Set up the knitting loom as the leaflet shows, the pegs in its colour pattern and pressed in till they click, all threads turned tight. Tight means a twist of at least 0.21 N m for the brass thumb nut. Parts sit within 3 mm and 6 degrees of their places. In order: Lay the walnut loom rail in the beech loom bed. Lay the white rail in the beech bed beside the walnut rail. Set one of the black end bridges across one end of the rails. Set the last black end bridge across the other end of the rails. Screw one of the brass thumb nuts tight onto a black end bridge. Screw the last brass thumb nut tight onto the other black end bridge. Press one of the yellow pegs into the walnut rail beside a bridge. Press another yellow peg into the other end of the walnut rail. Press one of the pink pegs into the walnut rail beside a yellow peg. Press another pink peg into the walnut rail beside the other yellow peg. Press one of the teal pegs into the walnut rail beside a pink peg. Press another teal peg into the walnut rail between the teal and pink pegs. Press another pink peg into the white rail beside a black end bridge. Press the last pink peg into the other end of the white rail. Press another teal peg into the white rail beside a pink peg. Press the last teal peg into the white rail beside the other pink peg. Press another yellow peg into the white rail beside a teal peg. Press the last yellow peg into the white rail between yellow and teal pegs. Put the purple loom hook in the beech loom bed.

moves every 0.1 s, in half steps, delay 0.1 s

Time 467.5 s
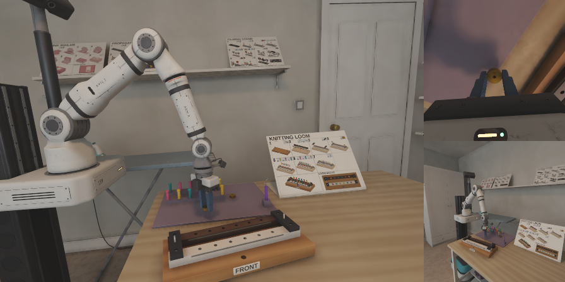C509 R488590415500600500569500427029e453445418

R470472421498430500500
R470472421498430500500
R470472421498430500500
R470472423498430500500
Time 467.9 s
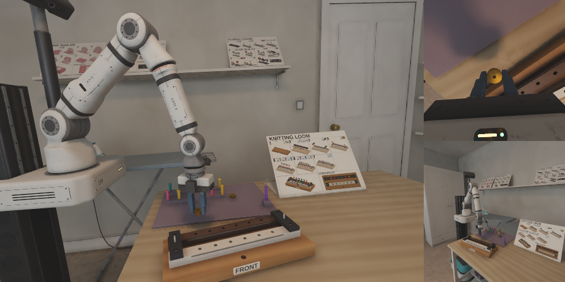C509 R482584398500600500595500469029e447439406

R468472423498430500500
R470472423500430500500
R470472421500430500500
R470474423498430500500
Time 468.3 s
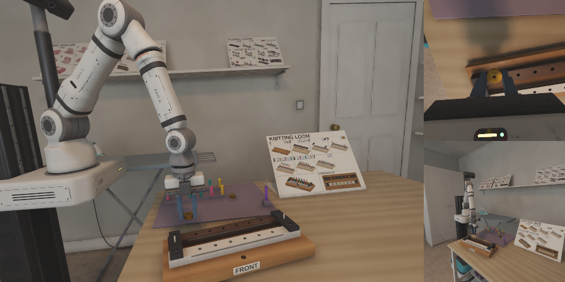C509 R475578382500600501598499519029e440434396

R472480429498436500500
R476490438498444500500
R482506455498460500500
R489518472498474500500
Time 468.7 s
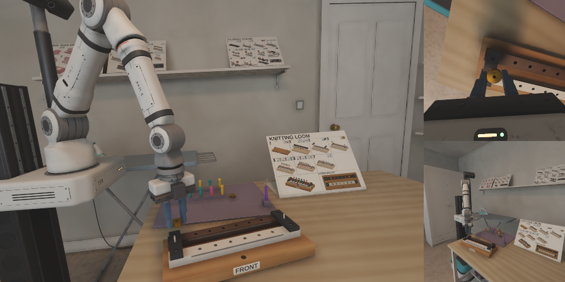C509 R470575368500600500581499559029e434432388

R495516489
R499506496
R500500500500500500500
hold
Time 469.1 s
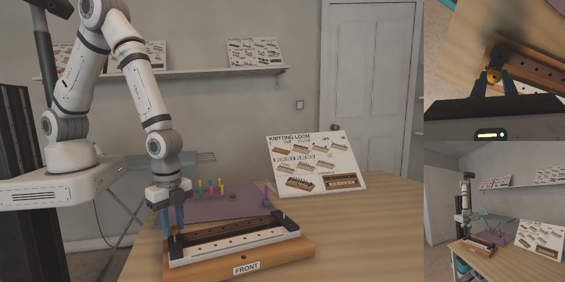C509 R469577366500600500576500565029e435434385

hold
R500502500
R500504500
R500508500
R500510500
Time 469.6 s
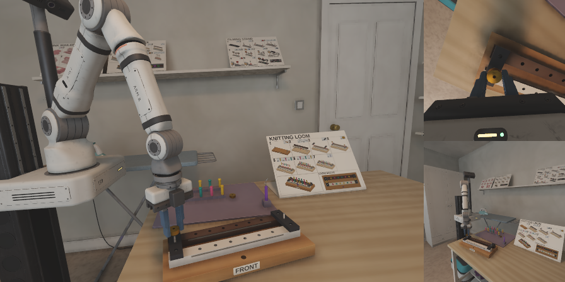C509 R469578366500600500576500565029e435434385

R500510500
R500510500
R500508500
hold
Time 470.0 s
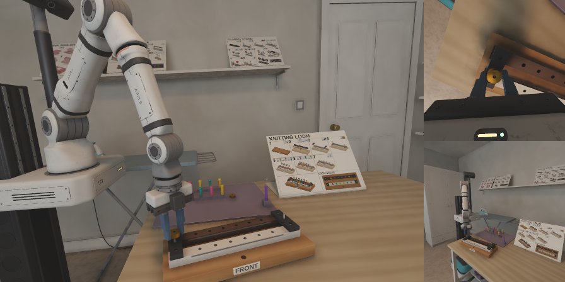C509 R469580366500600500576500565029e436436384

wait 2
R500502500
R500506500
R500510500
R500510500
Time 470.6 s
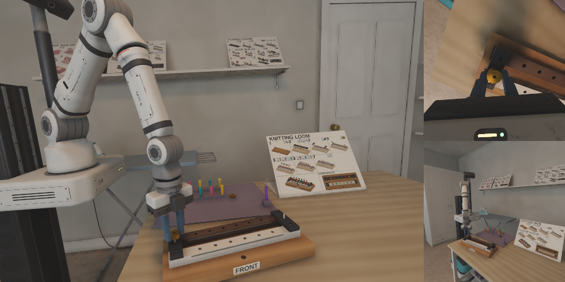C509 R469581366500600500576500565029e437437384

R500508500
hold
hold
R502502500500524500500
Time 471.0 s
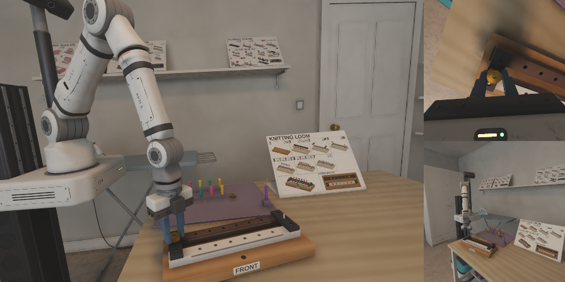C509 R469583366500600500576500565029e438438383

R502502500500550500500
R502502500500578500500
R502502500500598500500
R502502500502610500500
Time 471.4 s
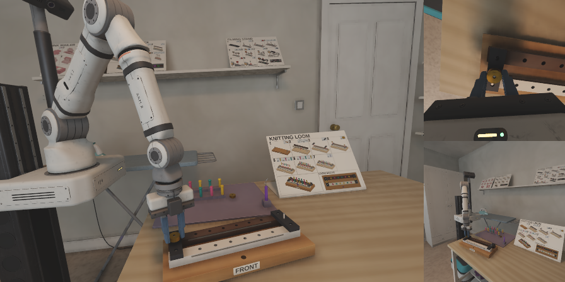C509 R469583366500600500593500538029e438438383

R502502500502612500500
R502502500500612498500
R502502500500612498500
R502502500500614500500
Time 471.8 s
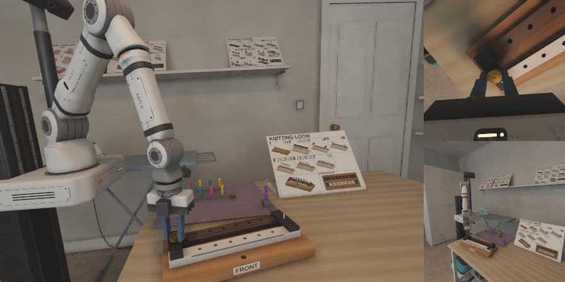C509 R469583366500600500592500461029e438438383

R502502500500614498500
R502502500500612498500
R502502500500612498500
R502502500500612498500
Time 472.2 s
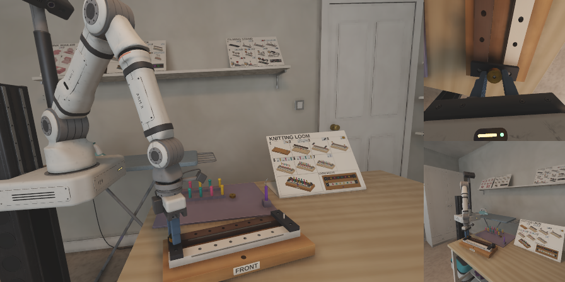C509 R469583366500600500535500406029e438438383

R502502500500612498500
R502502500500612498500
R502502500500614498500
R502502500500614498500
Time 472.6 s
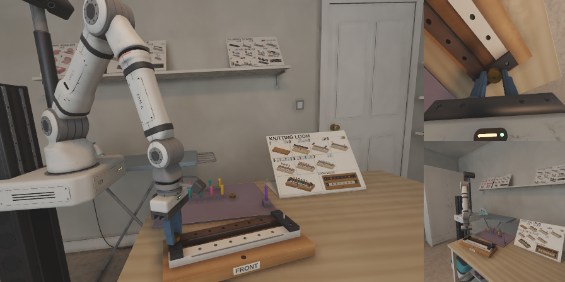C509 R469583366499600500457500410029e438438383

R502504500500612498500
R502504500500612498500
R502504500500612498500
R502504500500612498500
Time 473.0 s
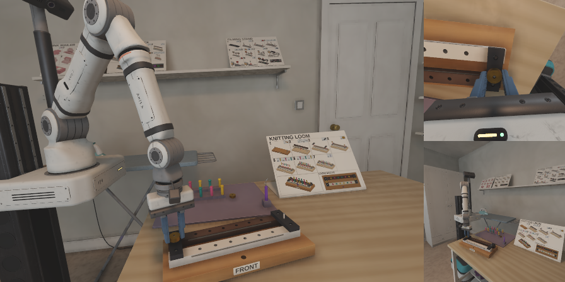C509 R469583366499600500405499469029e438438383

R502504500500612498500
R502504500500612498500
R502504500500612498500
R502504500500614498500
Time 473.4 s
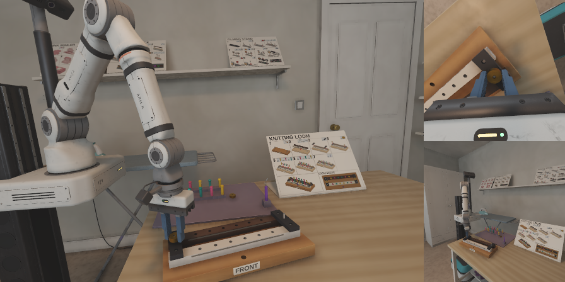C509 R469583366499600500411499547029e438438383

R502504500500614498500
R502504500500612498500
R502504500500608498500
R502504500500592498500
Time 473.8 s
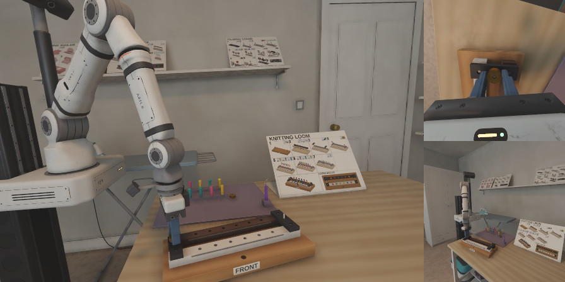C509 R469583366499600500472499596029e438438383

R502504500500568498500
R502504500500538498500
hold
hold
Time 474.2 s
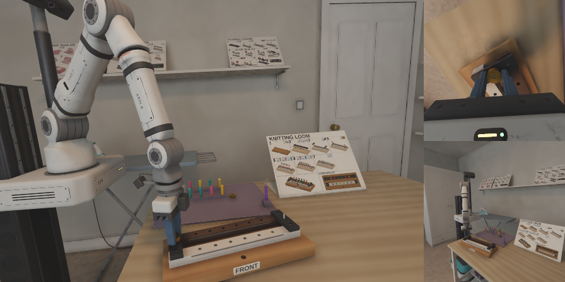C509 R469583366500600501522499598029e438438383

R500500500500500500500
hold
hold
hold
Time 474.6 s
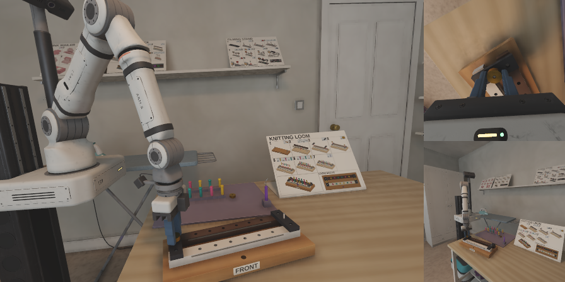C509 R469583366500600501523499597029e438438383

R500500500500500500510
R500500500500500500509
hold
R500500500
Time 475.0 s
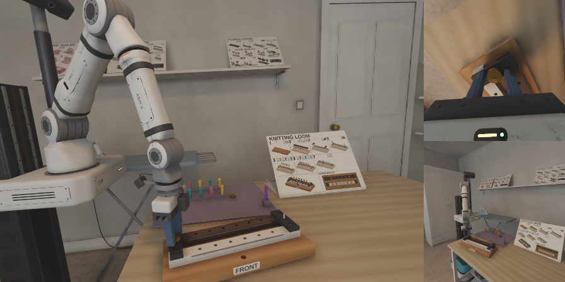C509 R469583366500600501523499597038e438438383

R500500500500498500500
R500500500500482500500
R500500500498458500500
R500500500498430500500
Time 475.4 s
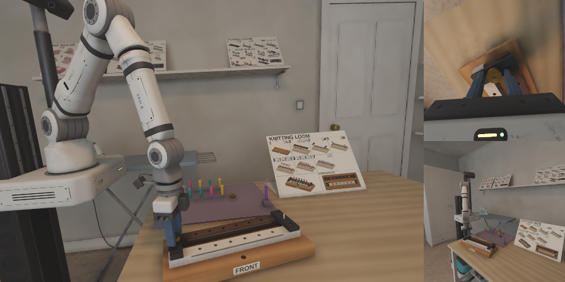C509 R469583366500600500514500599038e438438383

R500500500500406500500
R500500500500392500500
R500500500500390500500
R500500500500390500500
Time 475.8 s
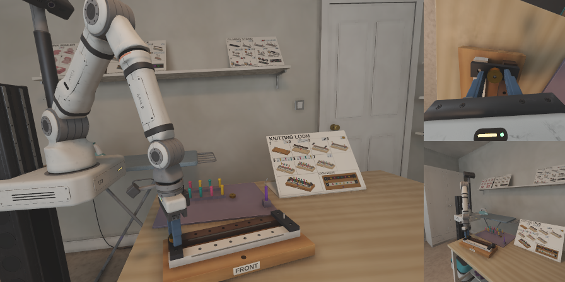C509 R469583366500600500448500586038e438438383

R500500500500390500500
R498500499500388500500
R498498500500388500500
R500498500500390500500
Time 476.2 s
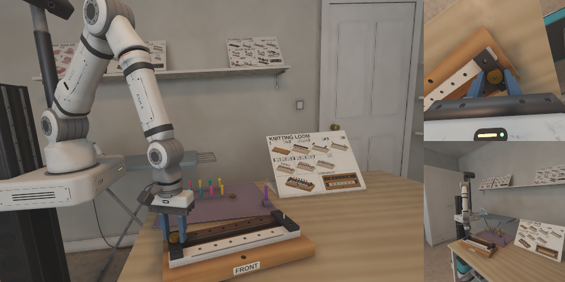C509 R469583366500600500402500522038e438438383

R500500500500390500500
R500500500498390500500
R500500500498388500500
R500500500499388502500
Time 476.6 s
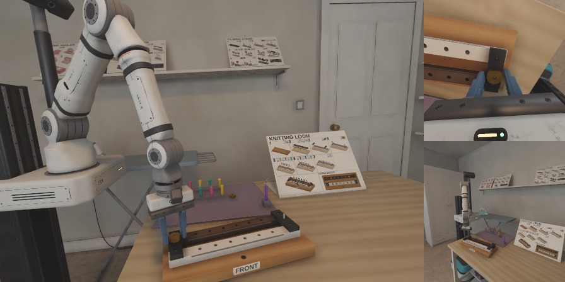C509 R469583366500600500416500446038e438438383

R500500500500390502500
R500500500500390500500
R500500500500390500500
R500498500500390500500
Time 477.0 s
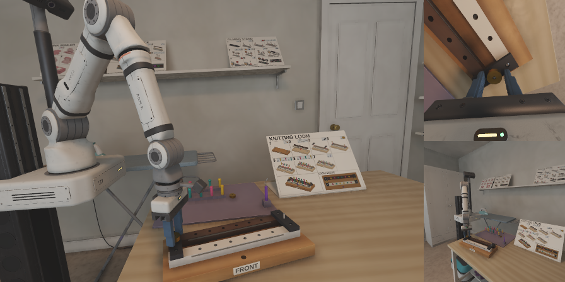C509 R469583366500600500481500402038e438438383

R500500500500388500500
R500500500498388500500
R498500500498390500500
R500498500500390500500
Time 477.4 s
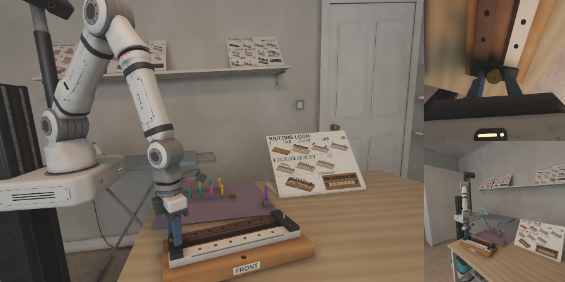C509 R469583366500600500558500418038e438438383

R500500500500390500500
R500500500500390500500
R500500500498390500500
R500500500498406500500
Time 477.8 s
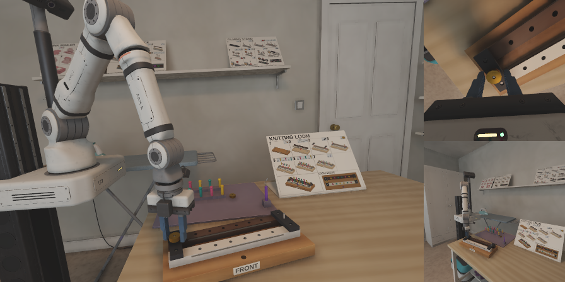C509 R469583366500600500599500484038e438438383

R500500500500428500500
R498500500500458500500
R500498498500484500500
R500498500
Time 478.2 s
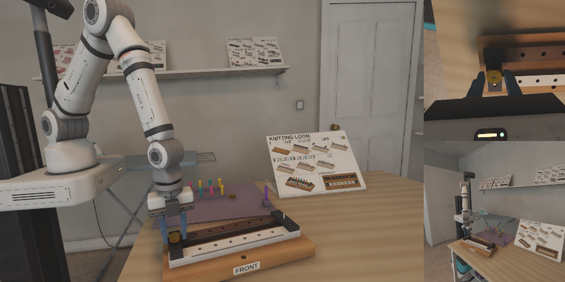C509 R469583366500600500596500528038e438438383

hold
R500500500500500500462
hold
hold
hold
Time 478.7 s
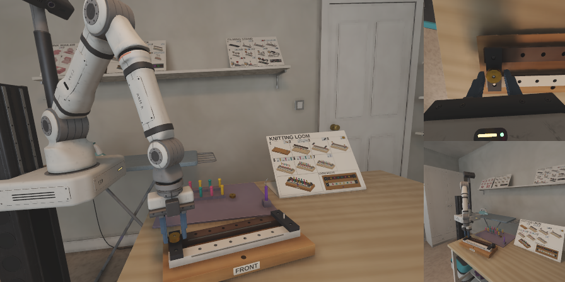C509 R469583366500600500596500529034e438438383

hold
hold
R500500502500502500500
R500500502500518500500
R500500502500542500500
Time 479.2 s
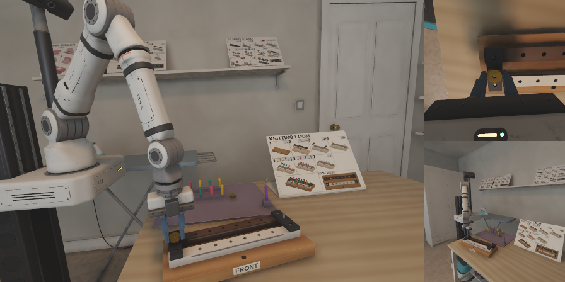C509 R469583366500600500596500527029e438438383

R500500502500572498500
R500500502500596498500
R502500501502608500500
R502500501501612498500
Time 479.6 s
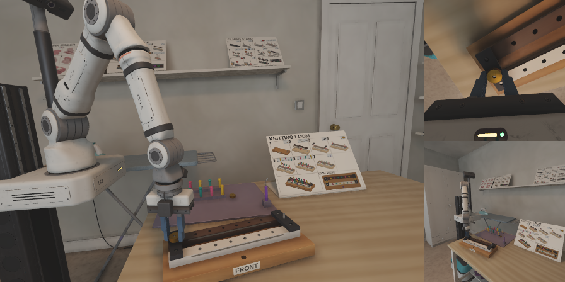C509 R469583366500600500596500472029e438438383

R502500501500612498500
R502500501500612498500
R502500500500612498500
R502500500500612498500
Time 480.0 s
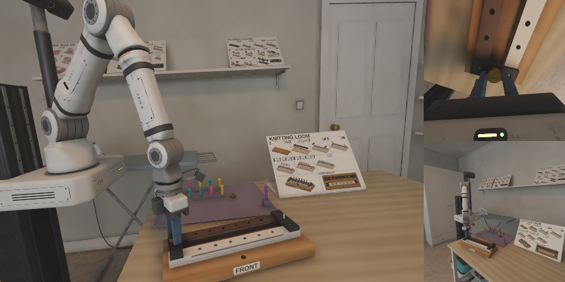C509 R469583366499600500547500412029e438438383

R502500500500612498500
R504500499500612498500
R504500499500612498500
R504500499500612498500
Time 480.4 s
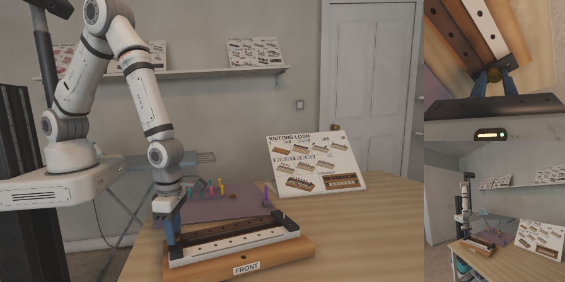C509 R469583366499600500469500405029e438438383

R504500499500612498500
R504500499500612498500
R501500498500612498500
R501500498500612498500
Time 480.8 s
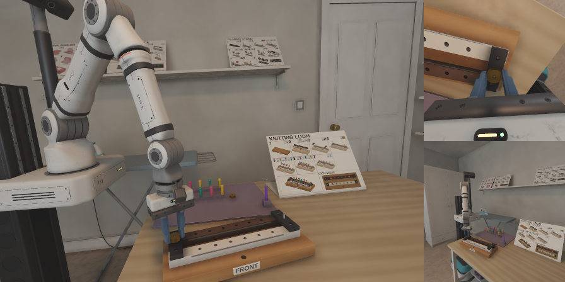C509 R469583366499600500410500456029e438438383

R501500498500612498500
R501500498500612498500
R501500498500612498500
R501502498500612498500
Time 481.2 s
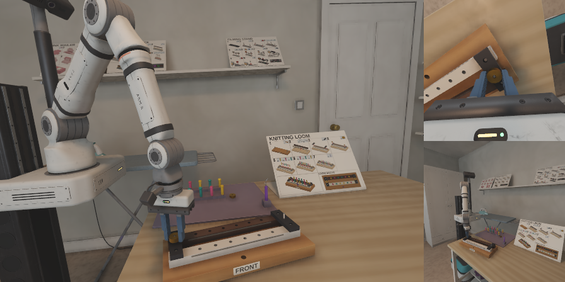C509 R469583366500600501406499534029e438438383

R501502498500612500500
R500502498500612500500
R500502498498610499500
R500502498500610500500
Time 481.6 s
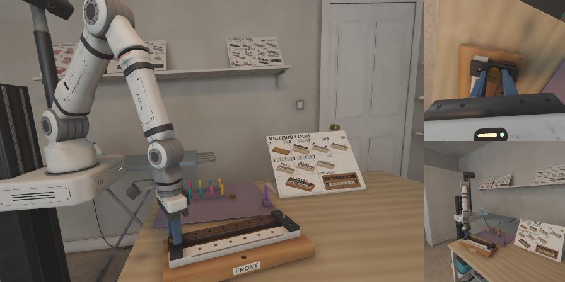C509 R469583366500600501460499592029e438438383

R500502498500594500500
R500502500500572500500
R500500500500542500500
hold
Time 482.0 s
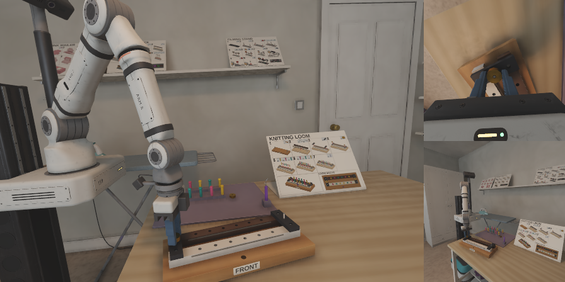C509 R469583366500600500520500598029e438438383

R500500500500504500500
hold
hold
R500500500500500500510
R500500500500500500509
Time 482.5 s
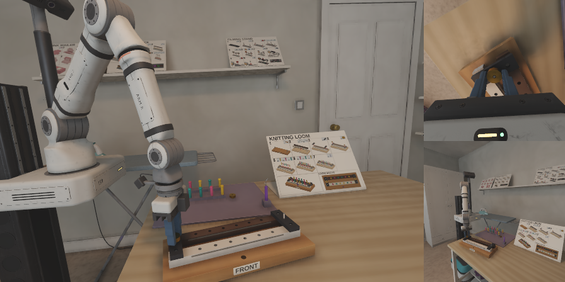C509 R469583366500600500523500597029e438438383

hold
hold
R500500500500498500500
R500500500500480500500
